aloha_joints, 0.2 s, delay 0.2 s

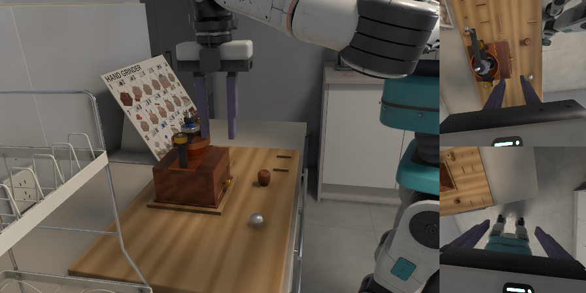R joints 128 13 -85 99 -51 96 -90, 305 7 347, 0 0 -100, 0 -100 0, 128. L joints 86 93 -71 107 94 -104 127, 339 500 191, 0 1 -100, -93 -38 0, 42. Torso joints 394. Base. Camera -36 998 415, 56 -74 -38, -81 -58 -5
[1.502, 1.626, -1.241, 1.869, 1.646, -1.818, 2.208, 0.33, 2.239, 0.223, -1.482, 1.723, -0.884, 1.683, -1.571, 1.00, 0.394, 0.000, 0.000, 0.000]

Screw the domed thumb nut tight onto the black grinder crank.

[1.433, 1.874, -1.422, 2.045, 1.611, -1.566, 2.143, 0.33, 2.241, 0.222, -1.481, 1.721, -0.884, 1.685, -1.571, 1.00, 0.393, 0.000, 0.000, 0.000]
